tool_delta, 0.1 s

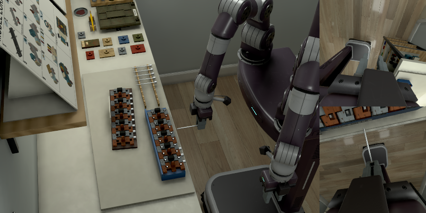R 155 1280 1131, -1 100 1, -21 -1 98, 11. L 348 1187 749, 0 100 1, -98 0 -20, 30. Base. Camera 1331, 0 72 69, 100 0 0

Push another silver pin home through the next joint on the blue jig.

R501448499502500500489 L500500500500500500500 B500500500
